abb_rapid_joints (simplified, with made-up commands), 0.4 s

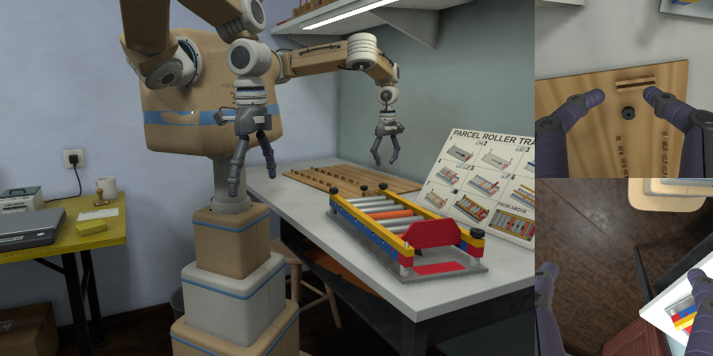R joints 133 41 -128 141 -61 14 93, 269 -276 245, 0 0 -100, 0 100 0, 126, tips 0 -74 146, 0 74 147. L joints 99 -4 111 94 70 7 -128, 365 470 151, 0 0 -100, -63 -78 0, 38, tips 0 28 146, 0 -27 146. Torso joints 574. Base. Camera 652 -876 428, -49 84 -24, 87 50 -3
T_ROB_R: MoveAbsJ [133.4,41.1,-128.3,140.7,-61.4,14.1,92.5], v10, fine, tool0;
T_ROB_R: g_MoveTo 126.1;
T_ROB_R: Set_thumb [0.0,-74.4,146.1];
T_ROB_R: Set_index [0.0,73.7,146.7];
T_ROB_L: MoveAbsJ [99.3,-4.4,110.6,93.9,69.7,7.2,-128.4], v10, fine, tool0;
T_ROB_L: g_MoveTo 38.0;
T_ROB_L: Set_thumb [0.0,27.5,146.3];
T_ROB_L: Set_index [0.0,-27.1,146.4];
Set_torso [574.4];
Set_base [0.0,0.0,0.0];

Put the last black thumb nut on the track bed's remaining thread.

T_ROB_R: MoveAbsJ [133.2,41.5,-128.6,140.2,-61.5,14.1,91.7], v200, fine, tool0;
T_ROB_R: Set_index [0.0,73.6,146.8];
T_ROB_L: MoveAbsJ [99.3,-4.7,110.7,93.6,69.5,7.5,-127.8], v300, fine, tool0;
T_ROB_L: g_MoveTo 38.1;
T_ROB_L: Set_index [0.0,-27.2,146.3];
Set_base [-32.2,29.7,6.2];
